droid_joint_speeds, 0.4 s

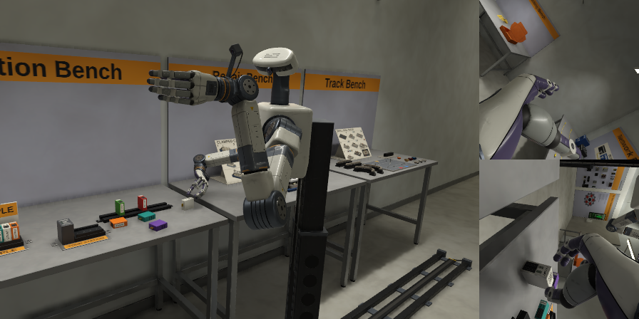R joints -7 56 -4 83 -62 85 11, 401 -366 68, 56 57 -61, -71 70 0, 45, tips 15 17 125, 24 77 125, 6 76 125, -10 40 66, -21 39 60. L joints 26 56 38 133 25 -88 114, 431 527 655, 100 -5 7, -5 -100 1, 96, tips 15 12 123, 21 -106 124, 4 -106 125, -13 -107 122, -28 -104 102. Torso joints 829. Camera 302 1376 654, -7 -97 -22, -100 7 4

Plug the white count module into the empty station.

[0.17, -0.14, -0.17, -0.19, -0.11, -0.01, -0.09, 0.54, 0.000, 0.000, 0.000, 0.000, 0.000, 0.000, 0.000, 0.000, 0.000, 0.000, 0.000, 0.000, 0.000, 0.000, 0.000, 0.00, 0.00, 0.00, 0.00, 0.00, 0.00, 0.00, 0.00, 0.000, 0.000, 0.000, 0.000, 0.000, 0.000, 0.000, 0.000, 0.000, 0.000, 0.000, 0.000, 0.000, 0.000, 0.000, 0.000]
